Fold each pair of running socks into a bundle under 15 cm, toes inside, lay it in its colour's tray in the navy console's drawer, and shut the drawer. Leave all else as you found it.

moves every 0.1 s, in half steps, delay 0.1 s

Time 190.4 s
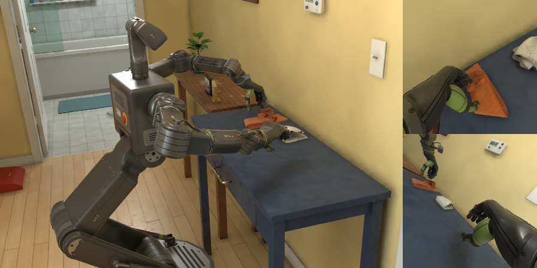C522 R556660623539577551547436561038t515520624i521573626m504573625r487574622l472576609e476616536 L550666737503600501410503457051t515486624i521420625m504420625r488419622l473417609e466619775

L454496486
L484498497
hold
hold
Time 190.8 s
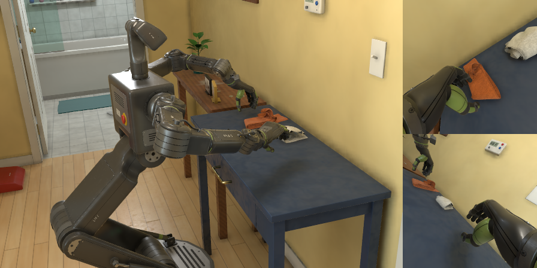C522 R556660623539577551547436561038t515520624i521573626m504573625r487574622l472576609e475616536 L541665734502600501409503459055t515488624i521418625m504418625r488417622l472415609e461618778

hold
L497498501
L498504499
L502536494500492500500
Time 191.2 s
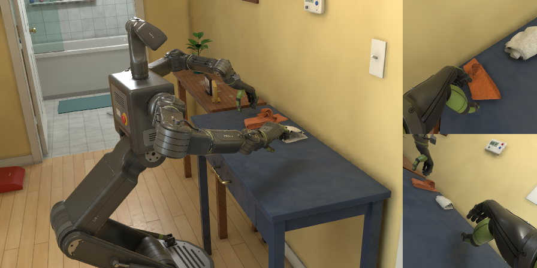C522 R556660623539577551547436561038t515520624i521573626m504573625r487574622l472576609e475616536 L542665734502600501409502459055t515488624i521418625m504418625r488417622l472415609e462619778

L505570489500486500500
L504574491500488500500
L500558496
L498534499
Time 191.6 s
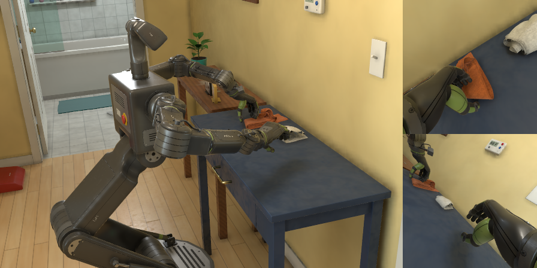C522 R557660623539577551547436561038t515520624i521573626m504573625r487574622l472576609e475616536 L543678732502600501412502452055t515488624i521418625m504418625r488417622l473415609e465625776

L497514501e500502500
L497504501
hold
hold
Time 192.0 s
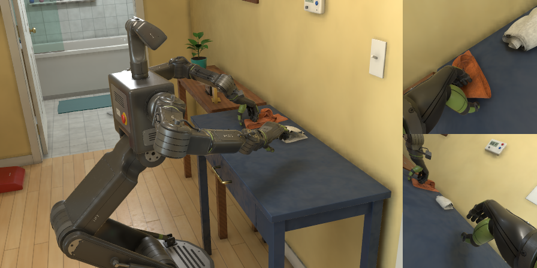C522 R556660623539577551547436561038t515520624i521573626m504573625r487574622l472576609e476616536 L542681732503600501412503452055t515488624i521418625m504418625r488417622l473415609e465626776

L499502502t500494500i500505501m500505501r500505500l500505500
Li500505500
Li500505500r500505500l500505500
Lt500496500i500505500m500505500r500505500l500505500
Lt500496500i500505500m500506500r500505500l500505500
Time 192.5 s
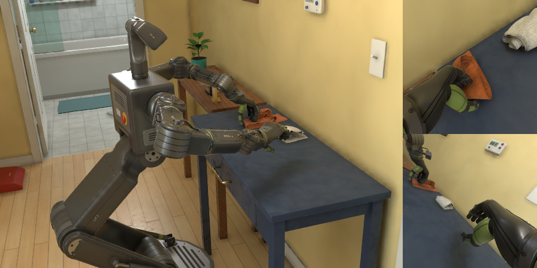C522 R556660623539577551547436561038t515520624i521573626m504573625r487574622l472576609e476616536 L543681732503600501412503452046t515483624i521422625m504422626r488422622l473420609e465626776

Lt500496500i500505500r500505500l500505500
Lt500496500i500506500m500505500r500505500l500505500
Lt500496500i500505500m500505500r500505500l500505500
Lt500496500i500506500m500505500r500505500l500505500
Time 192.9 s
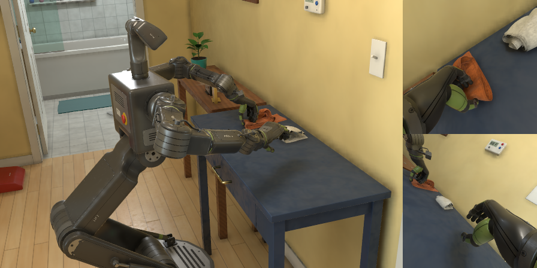C522 R556660623539577551547436561038t515520624i521573626m504573625r487574622l472576609e476616536 L543681732503600501412503452036t515479625i521428626m504428625r488429622l472427609e465626776

Lt500495500i500506500m500505500r500505500l500505500
Lt500495500i500506500m500505500r500505500l500505500
Lt500495500i500506500m500505500r500505500l500505500
Lt500495500i500507500m500505500r500505500l500505500
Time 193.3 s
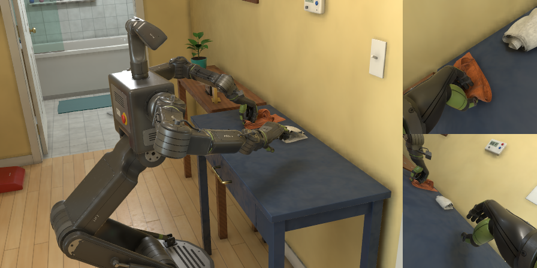C522 R556660623539577551547436561038t515520624i521573626m504573625r487574622l472576609e476616536 L543681732503600501412503452027t515475625i521432626m504432625r488434622l472432609e465626776

Lt500494500i500507500m500505500r500505500l500505500
Lt500494499i500508499m500505500r500505500l500505500
Lt500493500i500509499m500505500r500505500l500505500
Lt500494500i500508499m500506500r500506500l500505500
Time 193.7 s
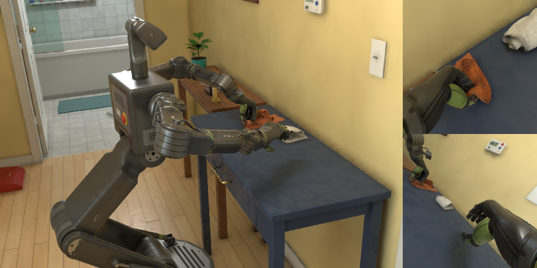C522 R556660623539577551547436561038t515520624i521573626m504573625r487574622l472576609e476616536 L543681732503600501412503452017t515470625i521438626m504437626r488440622l472439609e465626776

Lt500494500i500507500m500506500r500506500l500505500
Lt500492499i500507499m500506499r500506500l500505500
Lt500491499i500508499m500506500r500506500l500505500
Lt500491499i500508498m501506500r500506499l500505500
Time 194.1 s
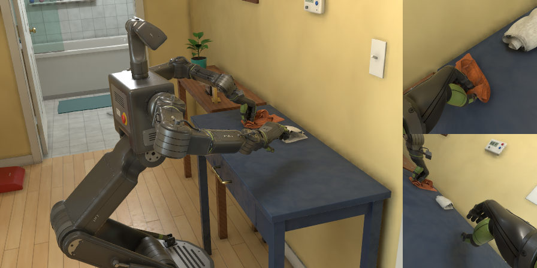C522 R556660623539577551547436561038t515520624i521573626m504573625r487574622l472576609e476616536 L543681732503600501412503452006t515466625i521446626m503444626r488447622l472445609e465626776

Lt500497499i500503499m501506500l500505500
Lm500507499
Lt500485495i499508497m500504497
Lt503466486i498515493m501508495r500501500
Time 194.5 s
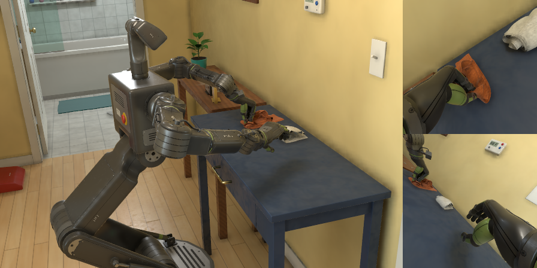C522 R556660623539577551547436561038t515520624i521573626m504573625r487574622l472576609e476616536 L543681732503600501412503452002t515467626i521450625m504448626r488452621l472451609e465626776

Lt506452474i497523488m501511493
L497502501500500500500t507450471i497525487m501511494
L497500501
L498496504t506452471i497527486
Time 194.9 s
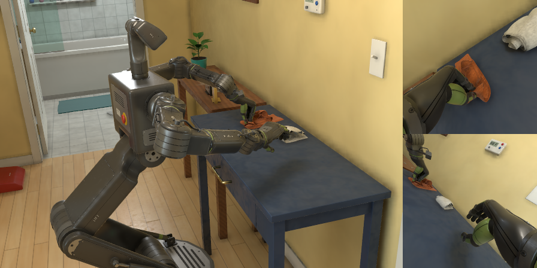C522 R556660623539577551547436561038t515520624i521573626m504573625r487574622l472576609e476616536 L543681732503600501412503452000t516462625i521448626m504451624r488453621l472451609e465626776

L502478505i497528485m501510494
L508458508t506452471m500511494
L519436512
L530424517
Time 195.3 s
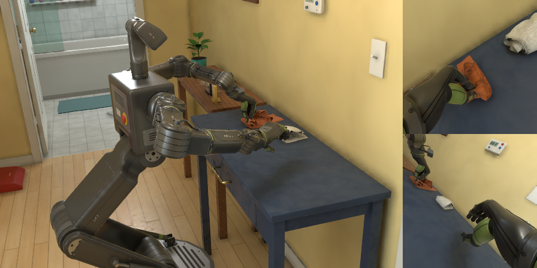C522 R556660623539577551547436561038t515520624i521573626m504573625r487574622l472576609e476616536 L543677733502600501412503452000t517462625i522448626m508450624r488453621l472451609e465624776

L540424524m497511494e512458488
L550432530
L563448536
L570468539
